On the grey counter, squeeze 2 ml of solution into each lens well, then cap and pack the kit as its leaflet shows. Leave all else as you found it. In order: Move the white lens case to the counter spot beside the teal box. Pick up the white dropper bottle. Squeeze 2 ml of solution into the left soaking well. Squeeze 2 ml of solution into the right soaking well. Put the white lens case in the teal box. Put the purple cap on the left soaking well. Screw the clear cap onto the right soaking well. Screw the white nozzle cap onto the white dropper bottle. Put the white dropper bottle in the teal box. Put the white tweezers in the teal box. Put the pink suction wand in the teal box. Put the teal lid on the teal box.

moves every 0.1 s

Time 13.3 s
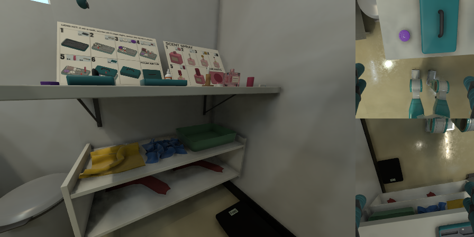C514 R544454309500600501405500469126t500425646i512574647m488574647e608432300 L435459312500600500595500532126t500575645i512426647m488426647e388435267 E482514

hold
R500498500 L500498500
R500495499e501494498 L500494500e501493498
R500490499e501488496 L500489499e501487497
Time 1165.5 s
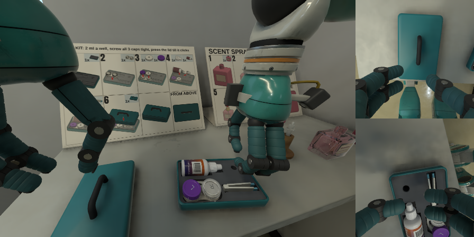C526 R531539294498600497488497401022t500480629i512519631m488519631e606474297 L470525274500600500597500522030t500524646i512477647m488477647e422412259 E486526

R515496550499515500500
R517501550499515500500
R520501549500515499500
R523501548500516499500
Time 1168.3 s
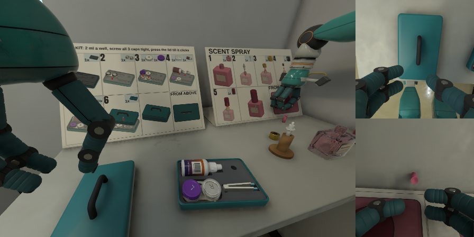C526 R605542358493600498407493465022t500480629i512519631m488519631e619470287 L470525274500600500597500522030t500524646i512477647m488477647e422412259 E486526

R502507493
R503514488
R503517489
R502516494
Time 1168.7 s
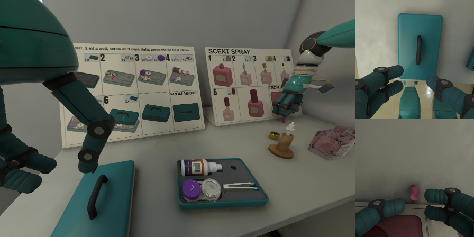C526 R606547354493600498406493465022t500480629i512519631m488519631e621471285 L470525274500600500597500522030t500524646i512477647m488477647e422412259 E486526

R501515497
R500513499
R500508500
hold
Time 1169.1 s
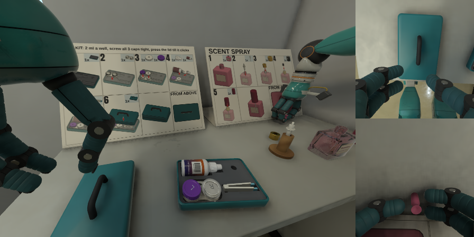C526 R606552354493600498406493465022t500480629i512519631m488519631e621473284 L470525274500600500597500522030t500524646i512477647m488477647e422412259 E486526

hold
hold
hold
hold
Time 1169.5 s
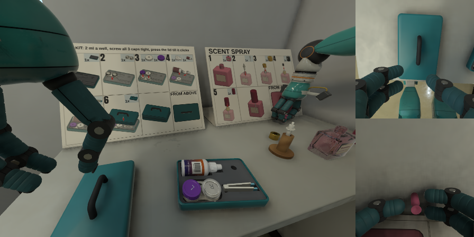C526 R606552354493600498406493465022t500480629i512519631m488519631e621473284 L470525274500600500597500522030t500524646i512477647m488477647e422412259 E486526

hold
Rt500501500m500499500
Rt500505498i500497498m500496498
Rt500504500i500497500m500496500
